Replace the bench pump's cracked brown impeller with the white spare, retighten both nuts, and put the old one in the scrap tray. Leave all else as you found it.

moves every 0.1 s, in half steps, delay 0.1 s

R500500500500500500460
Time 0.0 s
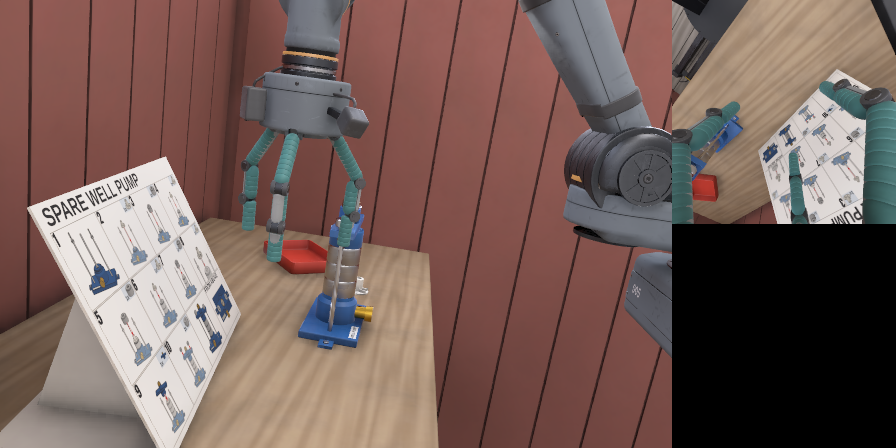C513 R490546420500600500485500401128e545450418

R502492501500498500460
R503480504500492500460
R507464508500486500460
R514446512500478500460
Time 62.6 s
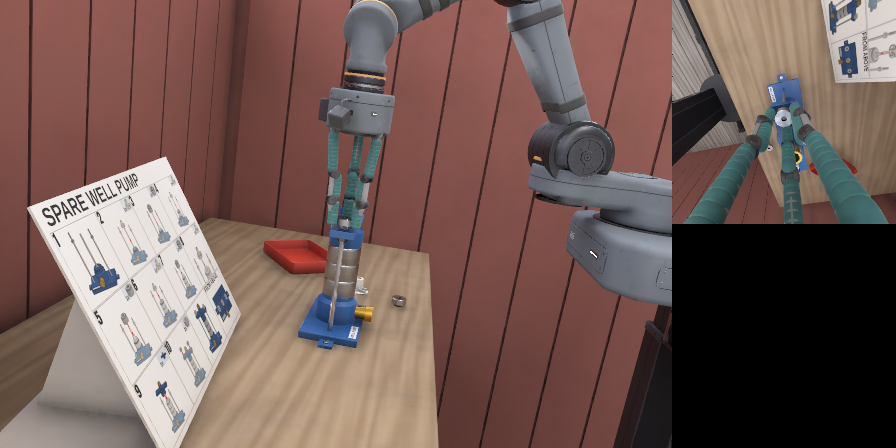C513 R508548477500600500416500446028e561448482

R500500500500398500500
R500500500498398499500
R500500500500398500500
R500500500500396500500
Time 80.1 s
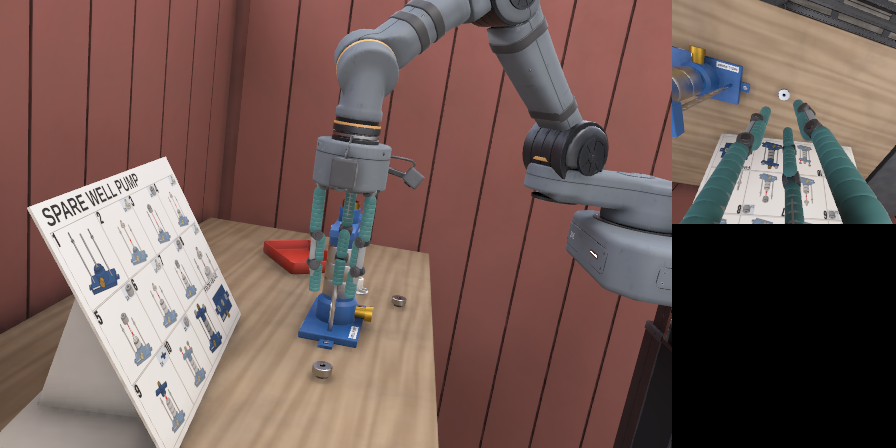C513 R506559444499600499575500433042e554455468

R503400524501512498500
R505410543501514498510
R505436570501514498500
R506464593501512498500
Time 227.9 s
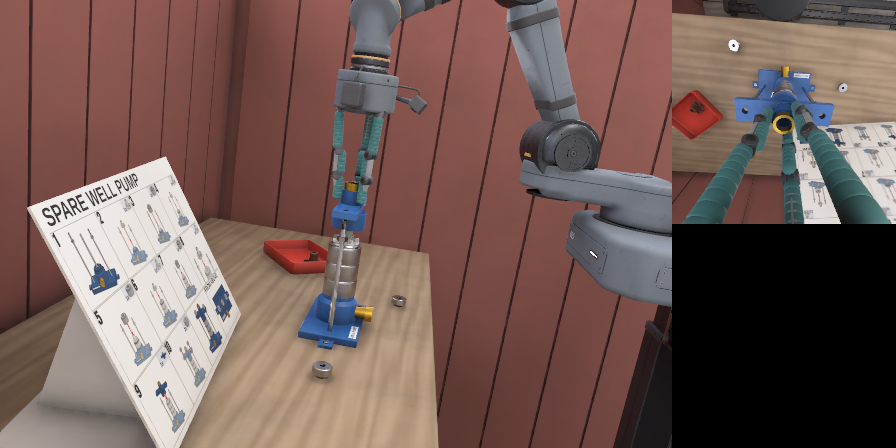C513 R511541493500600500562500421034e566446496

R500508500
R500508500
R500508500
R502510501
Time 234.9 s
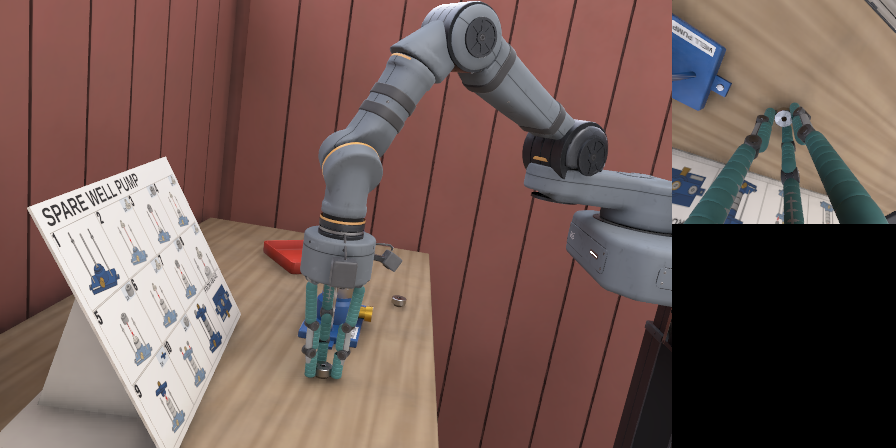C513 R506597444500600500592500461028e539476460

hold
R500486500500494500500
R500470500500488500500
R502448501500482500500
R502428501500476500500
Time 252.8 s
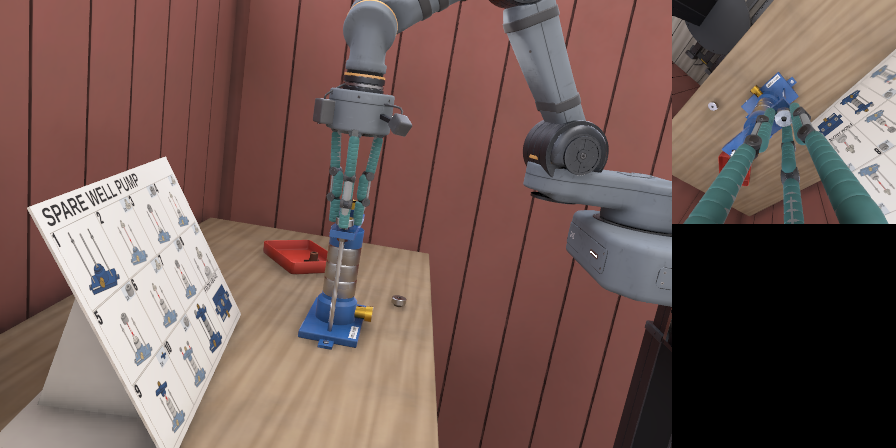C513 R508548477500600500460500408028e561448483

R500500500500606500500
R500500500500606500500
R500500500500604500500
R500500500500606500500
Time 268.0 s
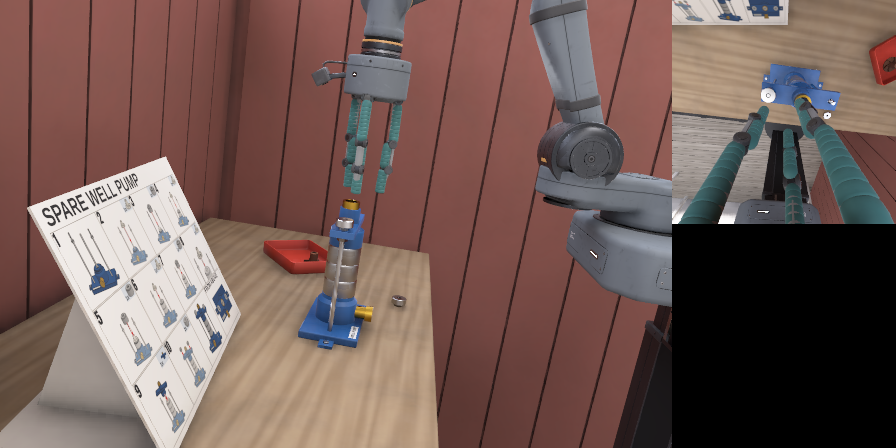C513 R516534488499600500428500570048e573443482

R541500557501466498500
R538500558500466500500
R539500556501464498500
R541500557501464498500
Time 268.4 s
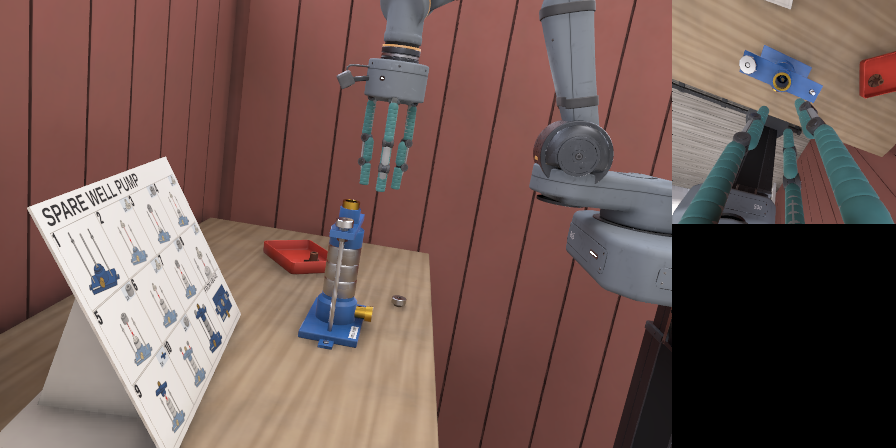C513 R525534500499600500412499548048e580441488

R539502556501464498500
R538504553500466500500
R534508549500466500500
R530514542501464498500
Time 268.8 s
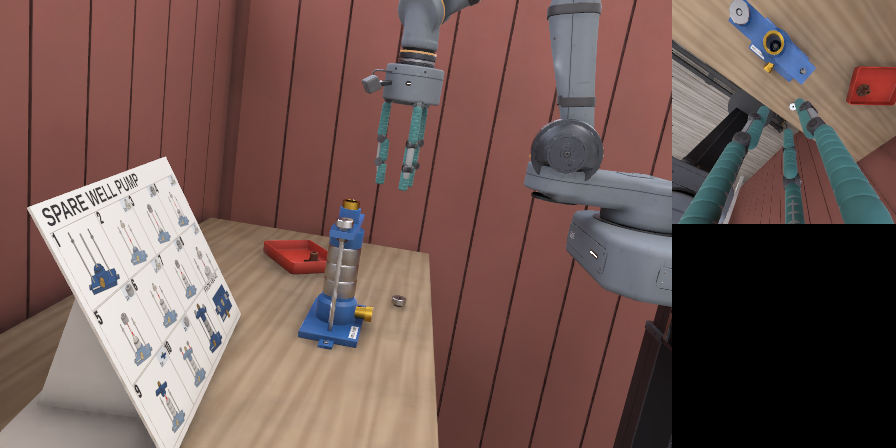C513 R533535512499600500403499523048e586440494

R527520539501464498500
R523526534501464498500
R521532529500466500500
R519538525500466500500
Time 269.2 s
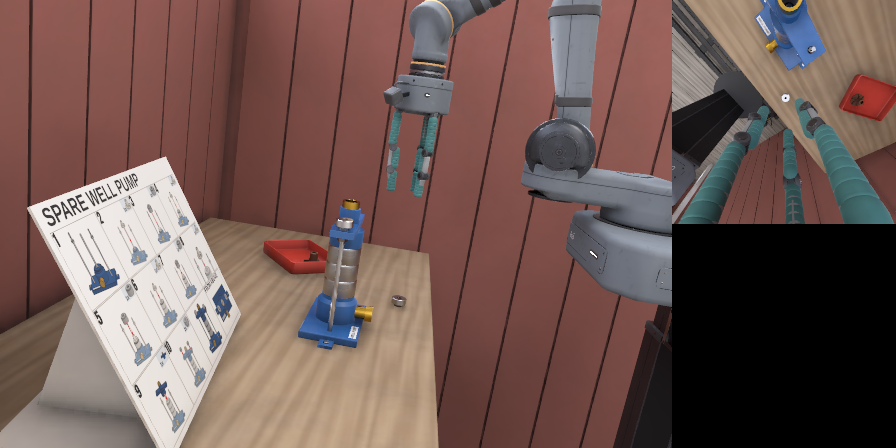C513 R540541521500600500400500492048e587440498

R516542522500466500500
R511544517500464500500
R509548513500464500500
R509552513500466500500
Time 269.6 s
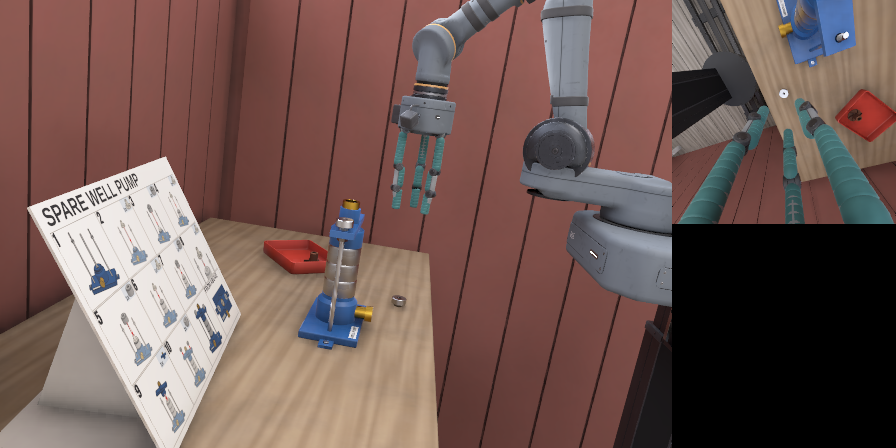C513 R542550525500600500405500468048e583441504

R506556510502466501500
R505560507502466501500
R504562502500464500500
R502564501500464500500
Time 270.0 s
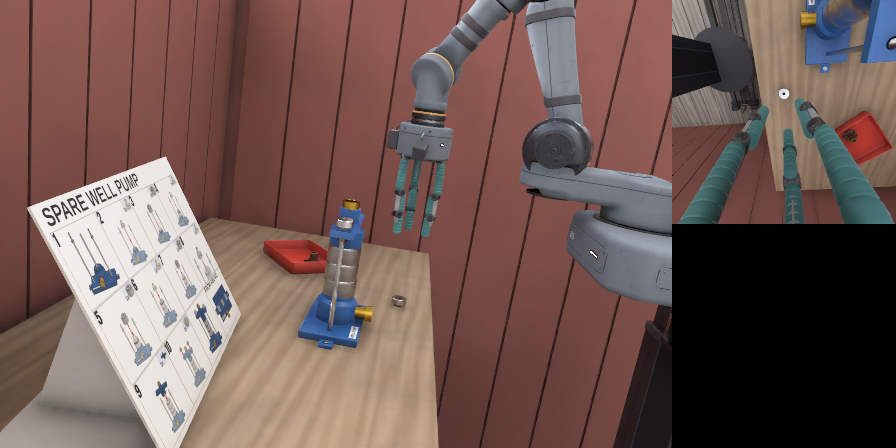C513 R544563527500600500417500444048e574444510

R501566503499466502500
R499564502499466502500
R500560500502468501500
R500552500502474501500
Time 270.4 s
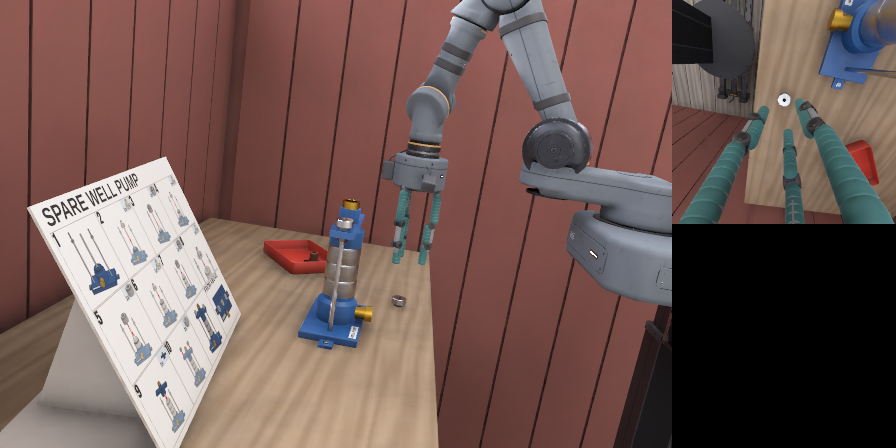C513 R544578527500600500435500424048e562450517

R501536498499480502500
R500522500499488502500
hold
R500502500500498500500
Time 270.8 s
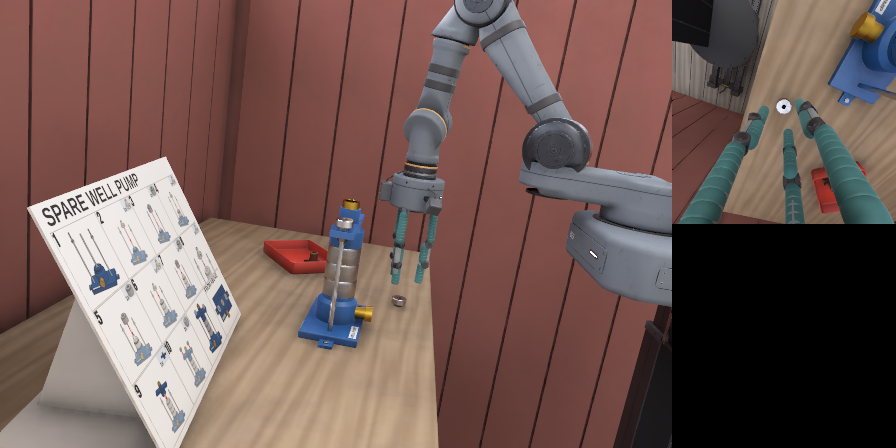C513 R544585527500600500445500416048e557454520

hold
hold
R500522500
R498544499
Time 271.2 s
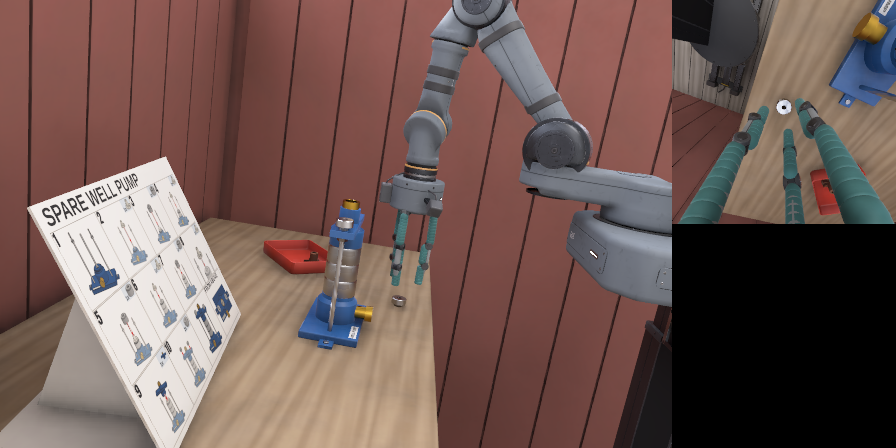C513 R544586527500600500446500416048e556456521

R497550501
R500544500
R500528500
R500512500
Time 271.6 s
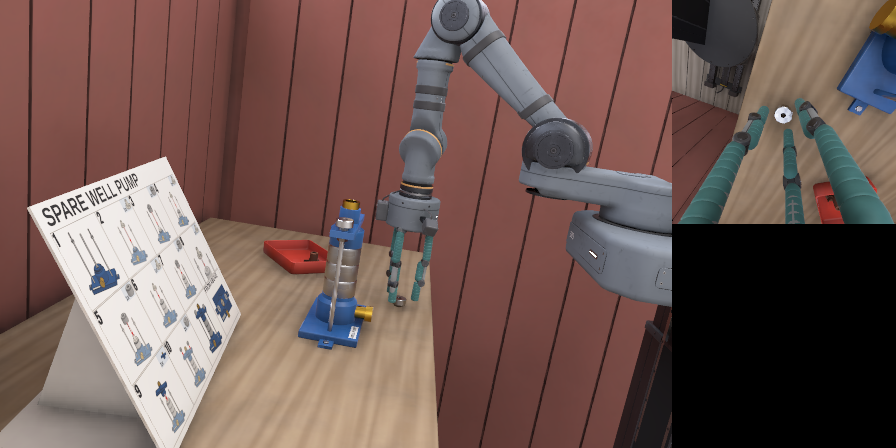C513 R544596527500600500446500416048e548464524

R500504500
hold
hold
R500500500500500500475
hold
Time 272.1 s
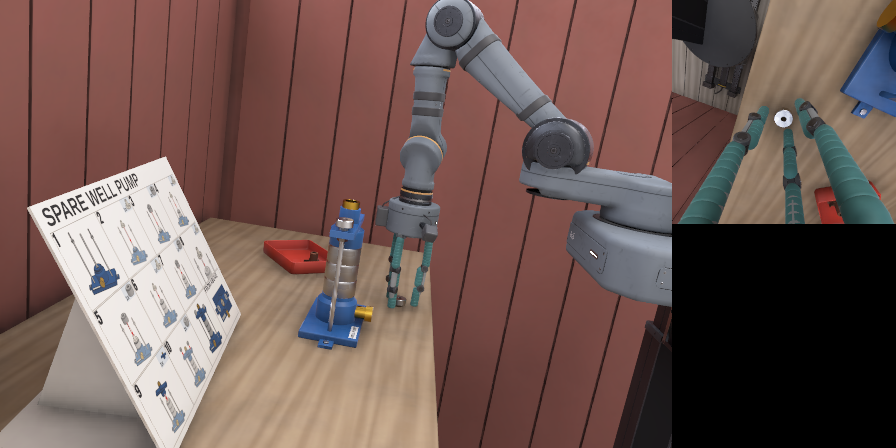C513 R544597527500600500446500416048e548464524

hold
hold
hold
hold
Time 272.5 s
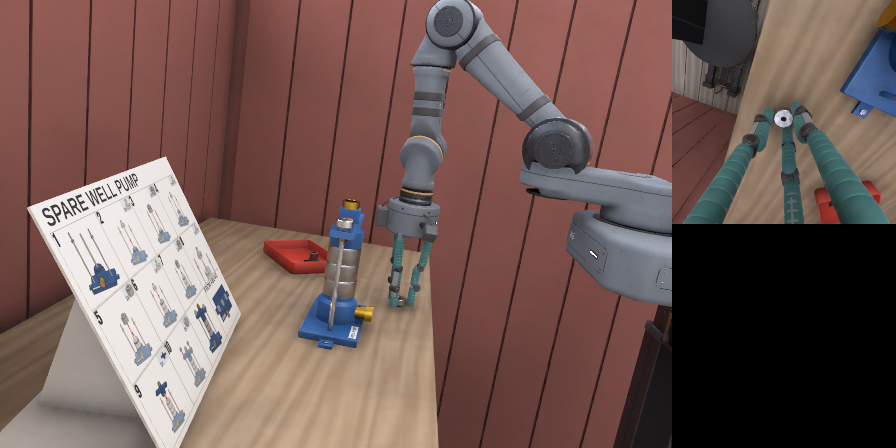C513 R544597527500600500446500416029e548464525

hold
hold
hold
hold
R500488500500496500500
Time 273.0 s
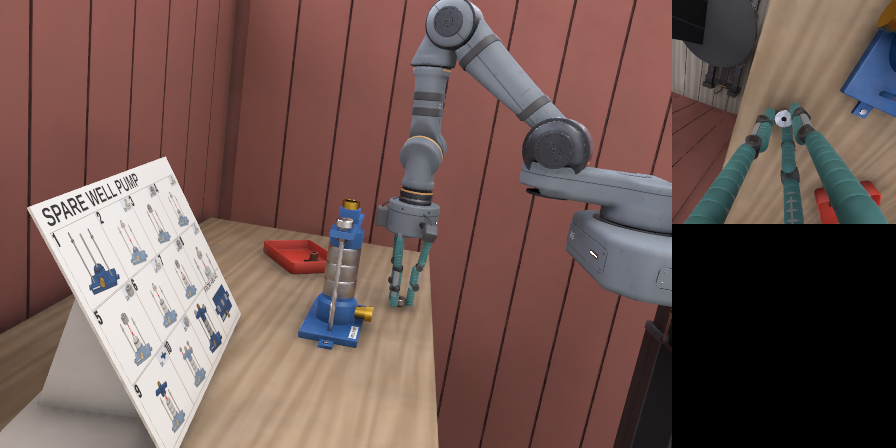C513 R544597527500600500446500416028e548464525

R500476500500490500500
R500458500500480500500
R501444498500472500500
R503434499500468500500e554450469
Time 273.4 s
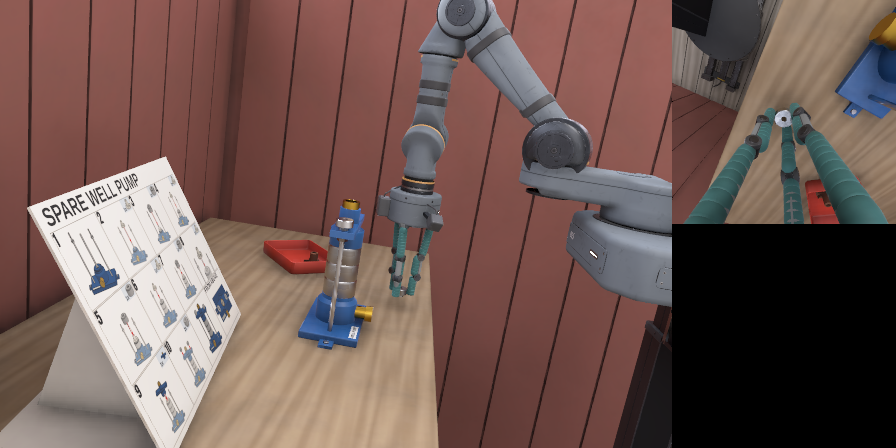C513 R544586527500600500461500408029e555456521

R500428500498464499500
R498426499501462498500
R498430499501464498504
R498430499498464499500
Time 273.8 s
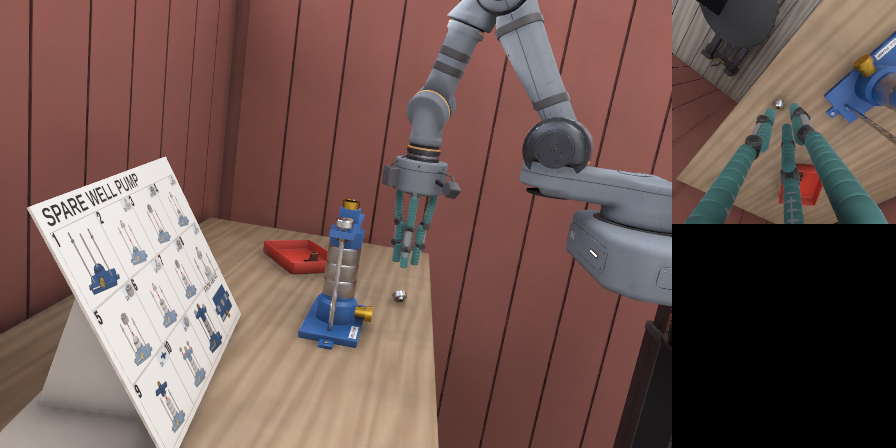C513 R543572527500600501485501401023e569446514

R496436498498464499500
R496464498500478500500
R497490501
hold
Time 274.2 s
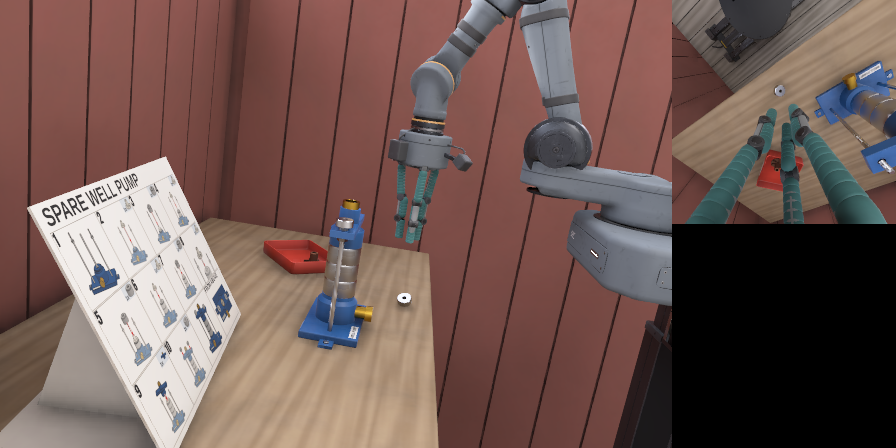C513 R543563526499600500502500400023e576443511

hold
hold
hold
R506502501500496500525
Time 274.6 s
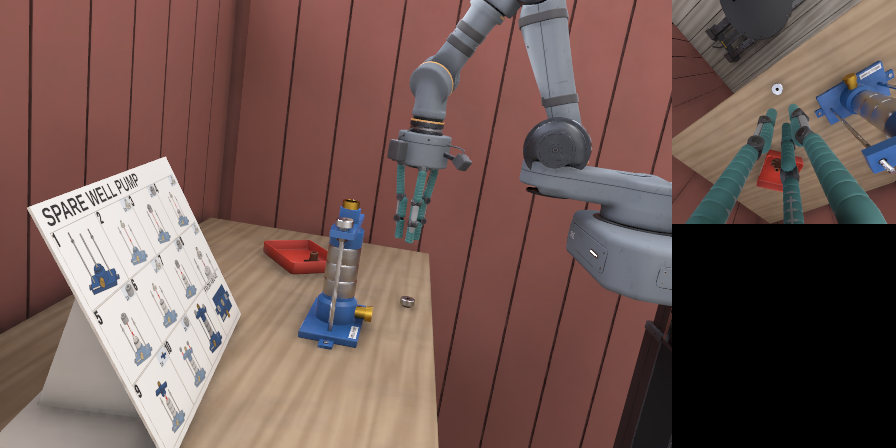C513 R543563527499600500502500400023e576443511

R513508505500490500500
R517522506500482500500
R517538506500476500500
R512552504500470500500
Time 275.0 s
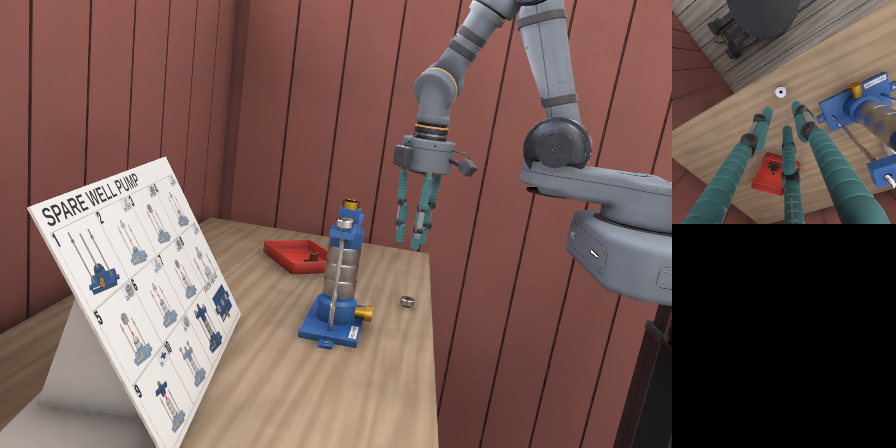C513 R546568528499600500514500401044e574444514

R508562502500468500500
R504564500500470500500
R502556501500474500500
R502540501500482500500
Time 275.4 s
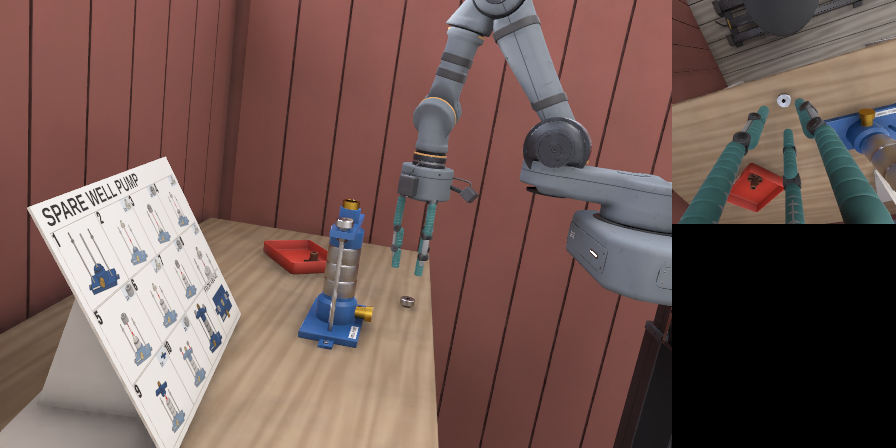C513 R547583528500600500538500407048e562451521

R500524500500488500500
R501510498
R500502500
hold
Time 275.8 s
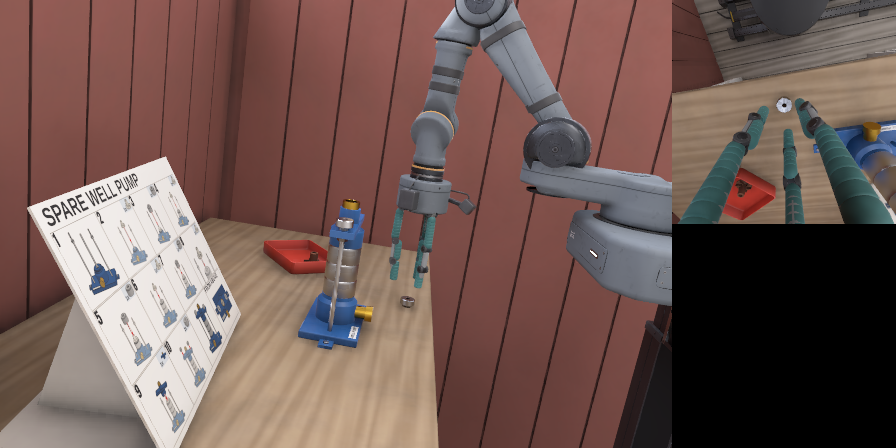C513 R547585528500600500541500409048e559453522

R500500500
R500504500
R503522499
R505542498
R504548497
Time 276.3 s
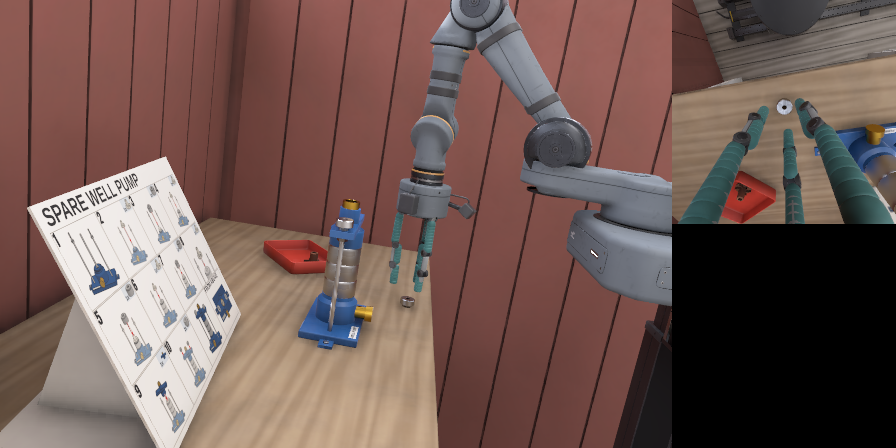C513 R548590528500600500541500409048e555457524

R501544498
R501530498
R502514501
hold
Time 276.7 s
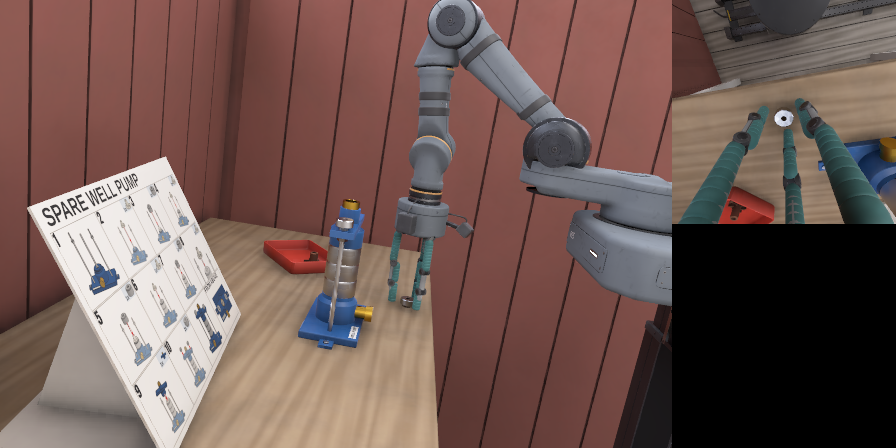C513 R548597528500600500541500409048e549464527

R500500500
R500500500500500500475
hold
hold
hold
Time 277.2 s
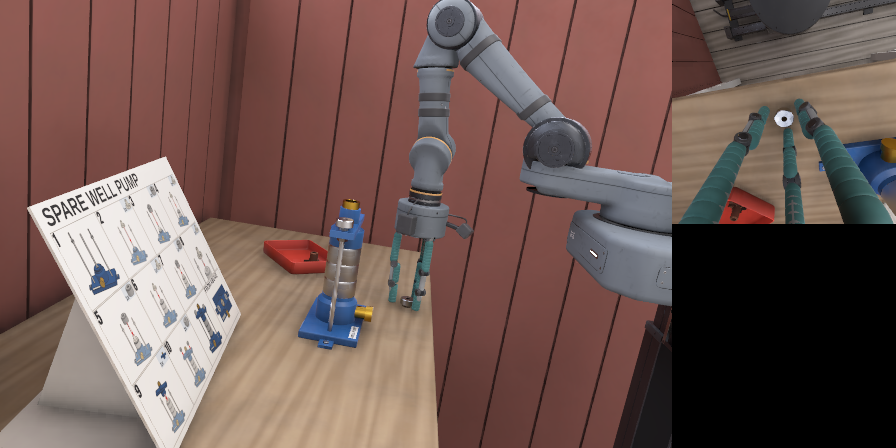C513 R548597528500600500541500409040e549464527

hold
hold
hold
R500500500500500500493
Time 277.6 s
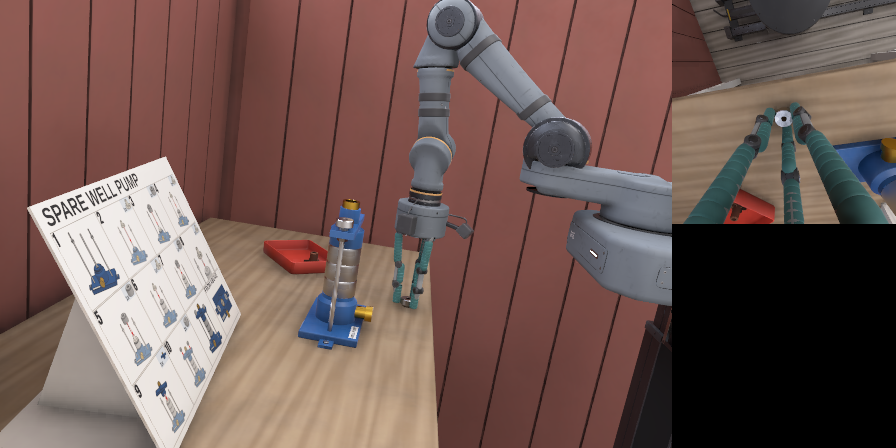C513 R548597528500600500541500409029e549464527

hold
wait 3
R501490498500494500500
R501476498500488500500
R500456500500480500500
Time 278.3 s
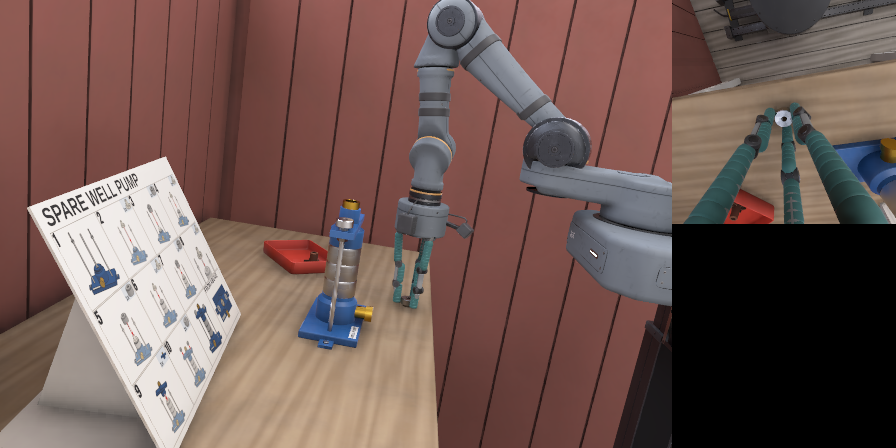C513 R548595528500600500544500410029e551461526

R500440500500472500500e551446470
R500430500500468500500e563444460
R500426500500466500500
R498424499500464500500
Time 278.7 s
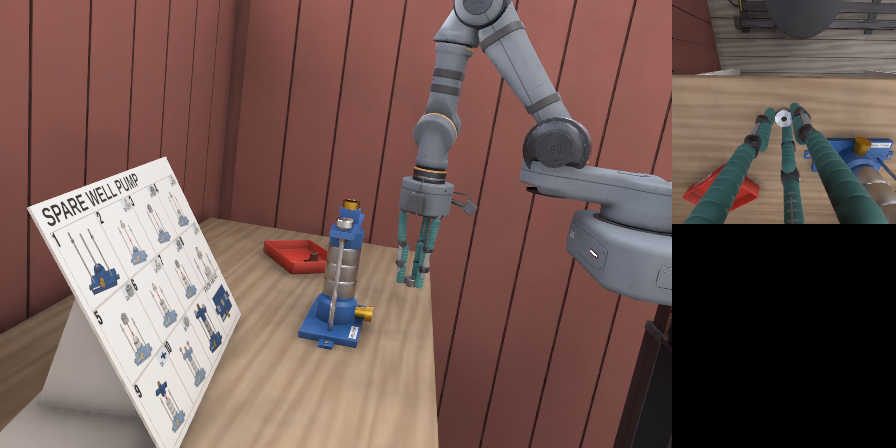C513 R548581528499600500562500422029e564449519

R498426499500462500500
R496426500500462500500
R493430496499462497500
R489432495499462497500
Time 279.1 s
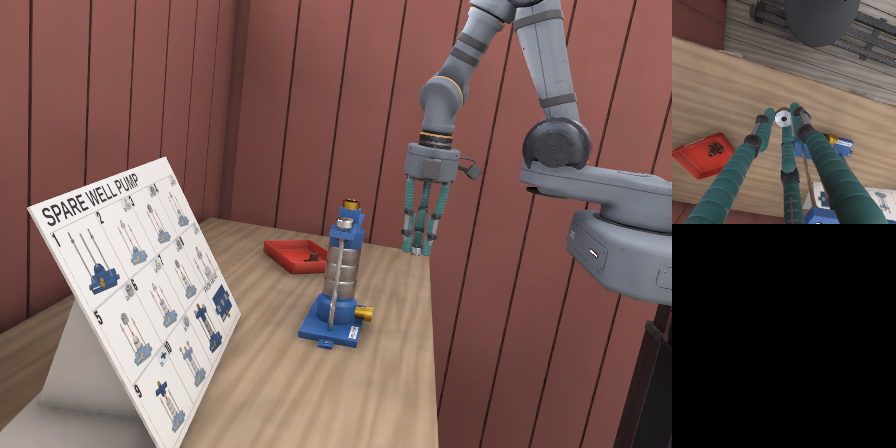C513 R548565527499600500582501442029e580442511

R488436494500464500500
R486438493500464500500
R482440491498462499500
R478444491498462499500
